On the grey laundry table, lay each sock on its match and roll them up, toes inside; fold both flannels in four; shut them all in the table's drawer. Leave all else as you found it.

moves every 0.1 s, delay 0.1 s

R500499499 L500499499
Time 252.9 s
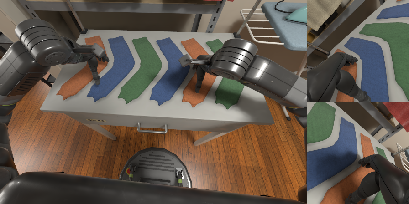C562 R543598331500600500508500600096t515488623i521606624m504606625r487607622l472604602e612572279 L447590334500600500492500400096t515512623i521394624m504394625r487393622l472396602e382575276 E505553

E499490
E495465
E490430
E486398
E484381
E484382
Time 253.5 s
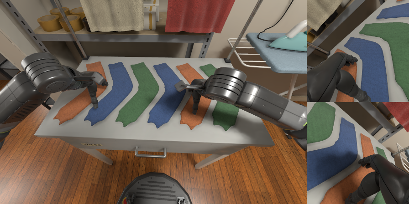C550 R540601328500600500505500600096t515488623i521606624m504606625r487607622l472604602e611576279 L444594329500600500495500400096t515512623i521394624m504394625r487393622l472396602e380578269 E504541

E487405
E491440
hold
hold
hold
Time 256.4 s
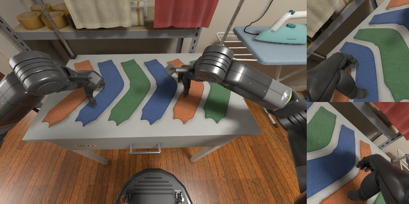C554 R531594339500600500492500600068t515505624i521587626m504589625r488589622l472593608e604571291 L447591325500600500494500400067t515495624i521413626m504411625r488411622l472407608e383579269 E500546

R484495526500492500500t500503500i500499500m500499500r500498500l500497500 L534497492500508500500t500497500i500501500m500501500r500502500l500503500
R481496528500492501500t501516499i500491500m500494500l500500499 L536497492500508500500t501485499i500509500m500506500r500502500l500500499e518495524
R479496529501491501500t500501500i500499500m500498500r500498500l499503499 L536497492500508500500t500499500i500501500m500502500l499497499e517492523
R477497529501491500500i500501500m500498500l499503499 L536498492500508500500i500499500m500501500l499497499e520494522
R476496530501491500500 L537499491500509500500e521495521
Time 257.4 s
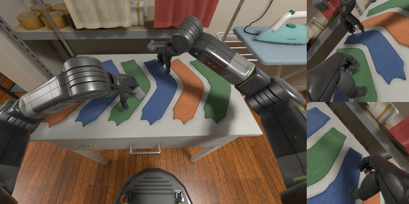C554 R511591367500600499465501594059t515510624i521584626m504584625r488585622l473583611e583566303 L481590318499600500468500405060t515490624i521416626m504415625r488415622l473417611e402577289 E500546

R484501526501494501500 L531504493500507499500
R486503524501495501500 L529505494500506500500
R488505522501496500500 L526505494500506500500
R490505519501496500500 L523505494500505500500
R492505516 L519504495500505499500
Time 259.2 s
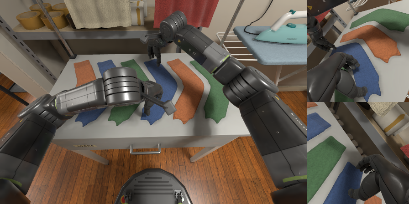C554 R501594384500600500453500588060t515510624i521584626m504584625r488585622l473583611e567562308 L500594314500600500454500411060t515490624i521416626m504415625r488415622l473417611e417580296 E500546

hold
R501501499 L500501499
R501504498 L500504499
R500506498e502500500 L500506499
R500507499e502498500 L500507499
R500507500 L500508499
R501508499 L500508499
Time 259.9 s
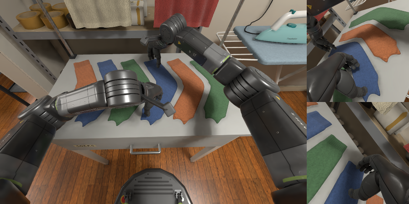C554 R501596383500600500453500588060t515510624i521584626m504584625r488585622l473583611e568562308 L500596314500600500454500411060t515490624i521416626m504415625r488415622l473417611e417581295 E500546

R500509498 L500508499
R500508499 L500508499
R500507499 L500507499
R501505499 L500505499
R501503499 L500502499
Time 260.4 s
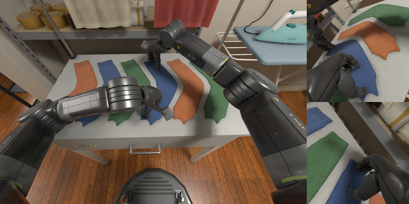C554 R501601383500600500453500588060t515510624i521584626m504584625r488585622l473583611e568564307 L500601314500600500454500411060t515490624i521416626m504415625r488415622l473417611e416584293 E500546

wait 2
Rm500501500
Lm500501500
R500500498t500505500i500496500m500495500r500495500l499503498 L501500500t500495500i500504500m500505500r500505500l499497498
R501501497l499503498 L501501501l499497498
R502501496t500505500i500496500m500495500r500495500l499503498 L502501502t500495500i500504500m500505500r500505500l499497498
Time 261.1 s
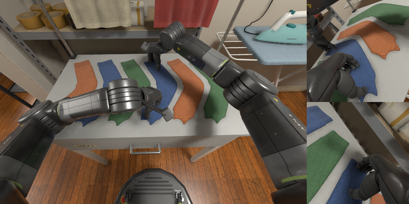C554 R501601384500600500453500588058t515510624i521584626m504583625r488584622l473583611e568564307 L500602314500600500454500411058t515490624i521416626m504417625r488416622l473417611e415584293 E500546

R502501496t500504500i500495500m500495500r500495500l499503498 L502501502t500496500i500505500m500505500r500505500l499497498
R502501496t500504500i500495500m500495500r500495500l499503498 L502501502500500501500t500496500i500505500m500505500r500505500l499497498
R502501496t500504500i500495500m500495500r500495500l499504498 L502501502t500496500i500505500m500505500r500505500l499496498
R502501496t500504500i500494500m500495500r500495500l499508498 L502501502t500496500i500506500m500505500r500505500l499492498
R502501496t500504500i500494500m500495500r500495500 L502501502t500496500i500506500m500505500r500505500
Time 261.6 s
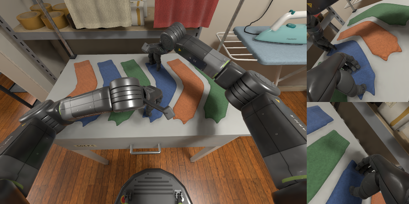C554 R502602382500600500453500588044t515517624i521577626m504575625r488575622l473583611e570565307 L501602316500600500454500411044t515483624i521423626m504424625r488425622l473417611e416584294 E500546

R502501496t499504500i500494500m500495500r500495500 L501501502t500496500i500506500m500505500r500505500
R502501496t500504500i500494500m500495500r500495500 L501501502t500496500i500506500m500505500r500505500
R502501496t500504500i500494500m500495500r500495500 L501501502t500496500i500506500m500505500r500505500
R502501495t500504500i500494500m500495500r500495500 L502501501t500496500i500506500m500505500r500505500
R502501495t499504500i500494500m500496500r500495500 L502501501t500496500i500506500m500505500r500505500
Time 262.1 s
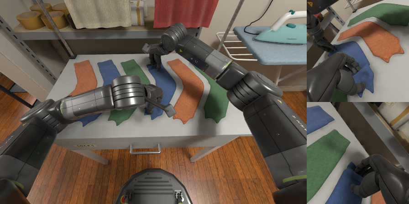C554 R502601381500600500453500588030t516522624i521568626m504567625r488567622l472590609e571565307 L501602317500600500454500411031t515477625i521432626m504432625r488433622l472409609e417584294 E500546

R502501495t499504500i500494500m500496500r500495500 L502501501t500495500i500506500m500505500r500505500
R502501496t500504500i500493500m500496500r500495500 L501501502t500495500i500507500m500505500r500505500
R502501496t500504500i500493499m500496500r500495500 L501501502t500495500i500507500m500505500r500505500
R502501496t500504500i500493499m500496500r500494500 L501501502t500496500i500507499m500505500r500505500
R502501495t500504500i500494500m500496500r500494500 L502501502t500496500i500507499m500505500r500505500
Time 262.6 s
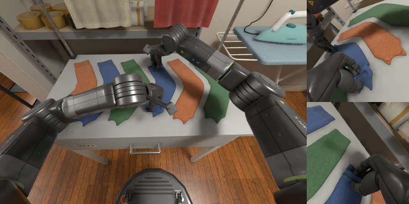C554 R503601380500600500453500588016t515529624i521558626m504560625r488559622l472590609e573566306 L502602319500600500454500411015t515471625i521441626m504440625r488441622l472409609e418584295 E500546

R502501495t500504500m500496500r500494500 Lt500495500i500507500m500505500r500505500
R502501495t499504500i500494499m500496500r500494500 L502501501t500495500m500505500r500505500
Rt499504500i500493499m500496500r500494500 L501501501t500495500i500507499m500505500r500506500
Rt500505500m500495500r500495499 Lt500494499m500505500r500506500
Rt500506500m500495500 Lt500493499m500505500
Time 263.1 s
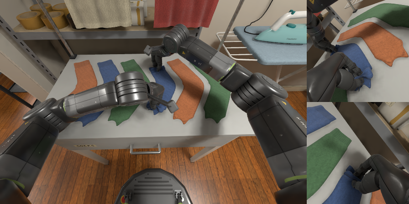C554 R504601378500600500453500588005t515533625i521552626m504554625r488550622l472591609e575566306 L503602320500600500454500411002t515466625i521449626m504448625r488449622l472409609e418584295 E500546

Rt500502499i500499499m500495500 Lt500496499i500502500m500500499
Rt500505498i500498499m500499499 Lt501483495i499509497m500503498l500501500
Rt501518494i499490496m500496497 Lt503470487i498517493m500507496
Rt503531488i498484494m500493496l500499500 Lt505462481i497521490m501510495l500502501
Rt505538482i497479491m501490495l500498501 Lt505463481l500503501
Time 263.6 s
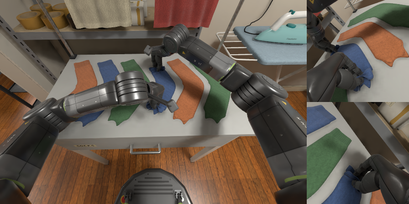C554 R504601378500600500453500588003t515534625i522552626m504551625r488547621l472591609e574566306 L503602320500600500454500411000t515464625i521450626m504450625r488453622l472411609e418584295 E500546

hold
Rt504538482i496479490m501490495l501498501 Ll500501500
Rl501499500
Rt505538481
Rl500502500 Ll500501500
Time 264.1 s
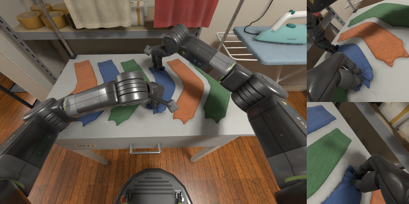C554 R504601378500600500453500588000t515535625i522551626m503551625r488547621l472587610e575566306 L503602320500600500454500411000t515463625i521450626m505450625r488453622l472413610e418584295 E500546

hold
hold
Rl501500500
R500501499l500499500 L501500499
R500498499 L501497499
R500494499 L500493499
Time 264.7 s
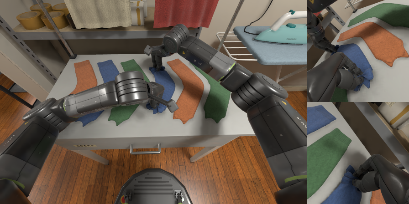C554 R504601378500600500453500588000t515536625i522551626m503551625r488547621l472588610e575566306 L503602320500600500454500411000t515463625i521450626m505450625r488453622l472414610e418584295 E500546

R500489499l500499500 L500489499
R500486499 L500486498e500490504
R500483499l500499500 L501484498e501489505
R500483499l500499500 L500483499
R500483499 L500484499
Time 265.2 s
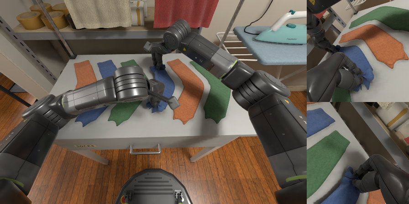C554 R504597378500600500453500588000t515536625i522551626m503551625r488547621l472586609e575564306 L503597320500600500454500411000t515463625i521450626m505450625r488453622l472414610e419580297 E500546

R500484499l500499500 L500484499
R500483499 L500484499
R500484499l500499500 L500483499
R500484499 L500484499
R500486499 L500486499
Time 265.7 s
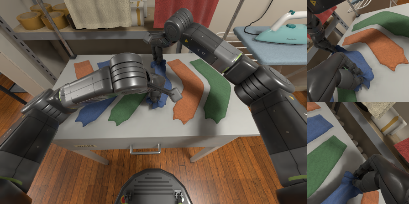C554 R504590378500600500453500588000t515536625i522551626m503551625r488547621l472585610e574560307 L503590320500600500454500411000t515463625i521450626m505450625r488453622l472414610e421576299 E500546

R500488499l500499500 L500488499
R500491499 L500491499
R500494499 L500494499
L500497499
Rl500499500
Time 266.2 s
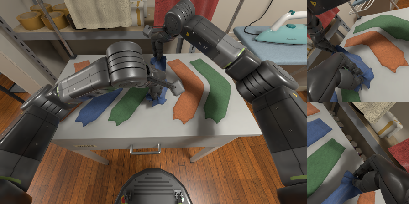C554 R504585378500600500453500588000t515536625i522551626m503551625r488547621l472583610e574557308 L503585320500600500454500411000t515463625i521450626m505450625r488453622l472414610e422574300 E500546

hold
R500498499
R500495498 L500496498
R500491496 L500491496e498490503
R500486494 L500486494e496480505
R500484493 L500484493e494474506
R500483493 L500484494e495475505
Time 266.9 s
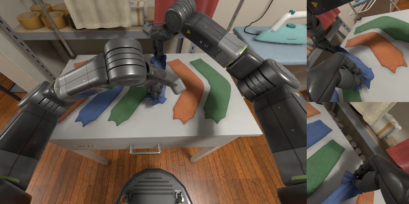C554 R504582377500600500453500588000t515536625i522551626m503551625r488547621l472582610e574556308 L503582319500600500454500411000t515463625i521450626m505450625r488453622l472414610e422570301 E500546

R500485493 L500485494e496479504
R500489495 L500489496e498487502
Le499494501
hold
hold
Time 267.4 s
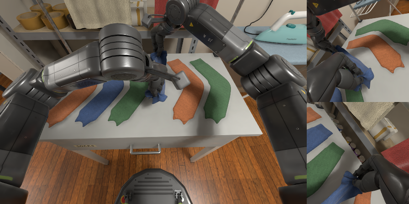C554 R504577375500600500453500588000t515536625i522551626m503551625r488547621l472582610e575553308 L503577317500600500454500411000t515463625i521450626m505450625r488453622l472414610e420561303 E500546

L500499499
hold
B500502500
B500510500
B499523500
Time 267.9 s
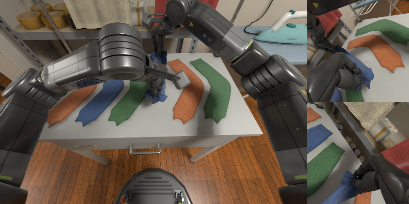C554 R504577375500600500453500588000t515536625i522551626m503551625r488547621l472582610e575553308 L503577317499600500454500411000t515463625i521450626m505450625r488453622l472414610e420561303 E500546

B499538500
B498550500
B498559500
B498562500
B498562500
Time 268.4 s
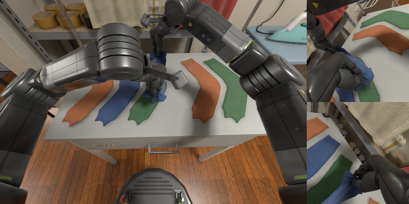C554 R503577375500600500453500588000t515536625i522551626m503551625r488547621l472582610e578553308 L502577317500600500454500411000t515463625i521450626m505450625r488453622l472414610e423561303 E500546

B498556500
B499548501
B499536501
B499521500
hold
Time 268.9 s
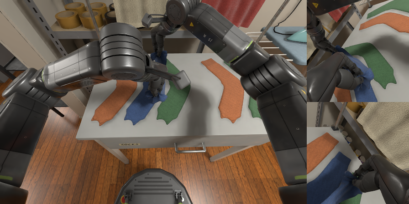C554 R505577375501600500453501588000t515536625i522551626m503551625r488547621l472582610e578553308 L504577317500600500454500411000t515463625i521450626m505450625r488453622l472414610e423561303 E500546

R505498499
hold
hold
hold
hold
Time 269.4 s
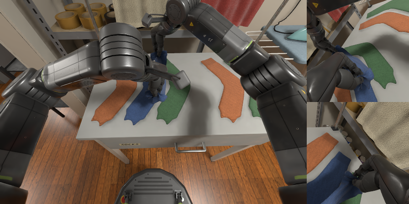C554 R504577375500600500453500588000t515536625i522551626m503551625r488547621l472582610e574553308 L503577317499600500454500411000t515463625i521450626m505450625r488453622l472414610e420561303 E500546

hold
hold
hold
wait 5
R500502499 L500502499
R499506499 L499506499
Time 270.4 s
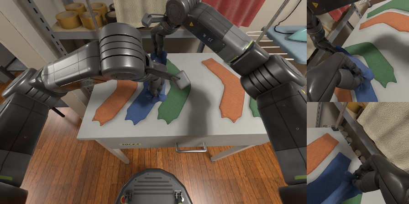C554 R504577375500600500453500588000t515536625i522551626m503551625r488547621l472582610e575553308 L503577317500600500454500411000t515463625i521450626m505450625r488453622l472414610e420561303 E500546

R498510499 L498510499
R498511500 L497511500
R497511500 L497512500
R496511500 L496512500
R494511500 L494512500
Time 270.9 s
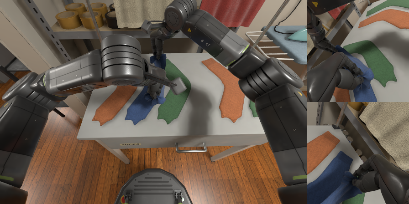C554 R503581375500600500453500588000t515536625i522551626m503551625r488547621l472582610e575555307 L502581317500600500454500411000t515463625i521450626m505450625r488453622l472414610e418564302 E500546

R492511500 L492511500501500500500
R490511500 L490510501
R488510501 L488510501
R486510501 L486510501
R485509501 L485510501
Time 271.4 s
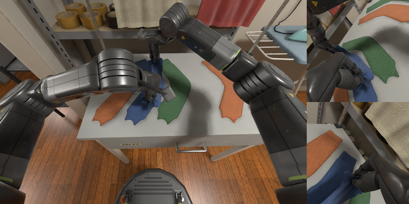C554 R499587376500600500453500588000t515536625i522551626m503551625r488547621l472582610e572558308 L498587318500600501454500411000t515463625i521450626m505450625r488453622l472414610e413568299 E500546

R486510500 L485510501
R488510500 L487510500
R490512500 L490511500
R492512501 L492512500
R493512500 L493512500
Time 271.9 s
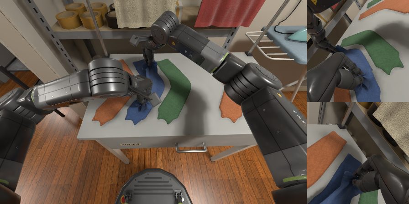C554 R493593376500600500453500588000t515536625i522551626m503551625r488547621l472582610e567560308 L492593318500600501454500411000t515463625i521450626m505450625r488453622l472414610e406572294 E500546

R494511500 L494512500501500500500
R495511500 L495512500
R496511499 L496511500
R497510499 L497510499
R498508499 L498508499
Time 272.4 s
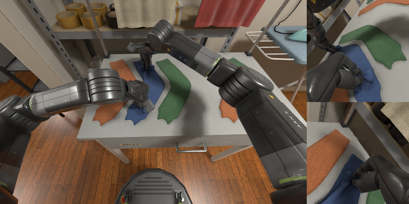C554 R490599377500600500453500588000t515536625i522551626m503551625r488547621l472582610e564562308 L489599319500600501454501411000t515463625i521450626m505450625r488453622l472414610e402575290 E500546

R499504500 L499505499
hold
hold
hold
hold
hold
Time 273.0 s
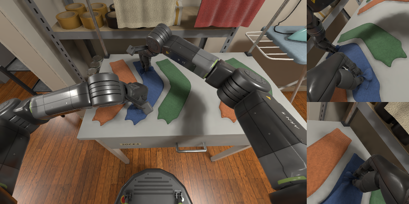C554 R489601377500600500453500588000t515536625i522551626m503551625r488547621l472582610e563563308 L488601319500600501454501411000t515463625i521450626m505450625r488453622l472414610e401576289 E500546

R501501499
hold
Rm502490495
R500500500t504528487i498487494m501497497r499507502 L500500498t503474488i498512495m499502498r499494501
R500500501t501502498i500511502m500515501r499518503l500503500 L499500497t501500498i500491501m499489500r499482502
R499499502t500477500i500525501m500526501r500533501l500504500 L498500497t500523500i500473501m499470502r499467501l500499500
R499499503t500471500i499531499m500528500r500527500l500504500 L498499497t500530501i500470500m499468501r499470499
R499499503t500471500i498528497m501523499r501514498 L499499496t500530500i500475498m500476499r501482498
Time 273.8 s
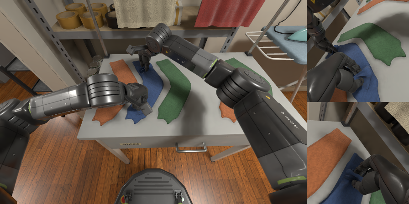C554 R489601378500600500453500588028t515526625i522567627m504569626r487572624l472586610e563563308 L487601319500600502454501411026t515473624i521434627m504431626r486427624l472414610e401576289 E500546

R499499502t500487499i498519495m500517498r501508498 L499500496t500520498i500480496m500486498r501493498
R499499502t500496500m500512499 L499500496t500510498i500486496m500492498
R499498502i501499500m500507499 L499499496t500501500i500494499m500495500
R499499502t500502500i501494502 L499499496t500489501i500508502m500503501r500505500l501505499
R500499502t500506500i501493503m500501501r500498500l501497500 L499499496t500498501i500507502m500501501r500499500l501501500
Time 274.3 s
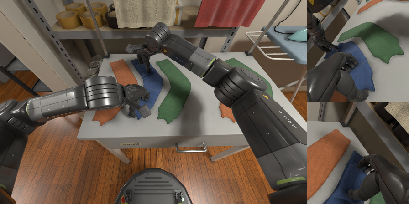C554 R488601379500600500453500588068t515507624i520589624m504592624r488585621l472587610e561563308 L487601317500600502454501411072t515497624i521408623m504410624r487416621l472414610e400576288 E500546

R499499502t501513499i500492501m500496501 L499499496t500499501r500499500
R499499502t501519498i500490500m500493501 L499499496t501487499i500509500m500504500r500502500l500502500
R499499502t501517498i500490499m500493500r500497500l500498499 L499499496t501474497i500514500m500508500
R499499502t500508499m500494500r500495500l500495500 L499499496t500501499i500499500m500501500r500498500l500499500
R499499502t500501500i500496500m500495500r500492500l500493500 L499499496t499500500i500502500m500502500r500499500l500498500
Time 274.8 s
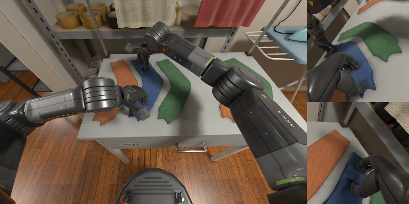C554 R487601380500600500453500588038t516527623i521575625m504585625r488581621l473582609e559562309 L486601315500600502454501411040t516476623i521424625m504417625r487419622l473418610e399576287 E500546

R499499502t499497501m500496500r500493500l500494500 L499499496t500494500i500506500m500505500r500505500l500504500
R500499502t499497501l500496500 L499500496t501487499i500509500r500510500l500509500
R500499502t500497501m500498500r499497500l500497500 Lt500494500i500504500m500503500
R499499502r499497500 L500500496t500499500i500503500m500503500r500507500l500506499
R499499502r500498500l500498500 L499499496t500502500
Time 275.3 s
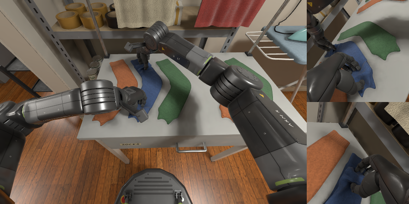C554 R487601382500600500453500588037t515524624i521573625m504579625r487573622l473575609e557562309 L485601314500600502454502411033t516473623i521428625m504421625r487426622l473424610e398577287 E500546

Rt500499500 Lt500502500i500502500r500503500l500503500
L500499498r500502500l500502500
Rt499499500 Lt500502501
hold
Rm500500501
Lm500501500r500501500
Ll500501500
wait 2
Ri500501501 L502500499
hold
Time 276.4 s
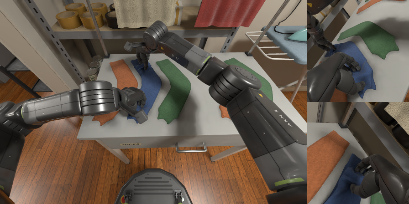C554 R486601382500600500453500588039t515522624i521572625m504579625r488571622l473573609e556561309 L485601313500600502454501411035t515476624i521429625m504423625r487432622l473430609e398576286 E500546

hold
Rr500499500 Lm500501500
Rl500499500
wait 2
R501496499 L501496498
R501493499 L501493498
R501489499 L501490499e499492503
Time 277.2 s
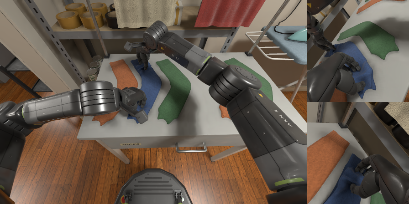C554 R486601382500600500453500588039t515522624i521573626m504579625r488571621l473572609e556561309 L485601313500600502454501411034t515476624i521429625m504423625r487432622l473430609e398577287 E500546

R501487499i500499500m500499500 L500488500t500505500i500496500m500502500r500494500l500494500
R500486499 L500487500500500500500t500510500i500491500m500496500r500489500l500488500
R500487499t500495501i500503500m500498500r500506500l500507500 L501486499t500514500i500487500m500491500r500485500l500487500
R500487499t500490501i500509500m500504500r500512500l500512500 L501486499
R501487499t500489500i500511500m500507500r500513500l500512500 L501487499
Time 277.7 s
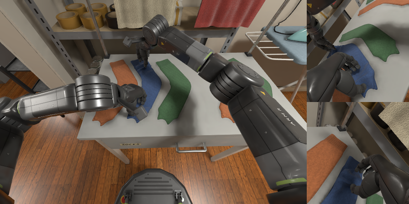C554 R486596383500600500453500588040t515521624i521573626m504578625r488572622l473574610e556558309 L485596313500600501454501411050t515485624i521421625m504420625r487421622l472419609e398573288 E500546

R501488499 L501489499l500497500
R501490499l500503500 L501491499
Rt500498500 L501493499
R501497499 L501497499
hold
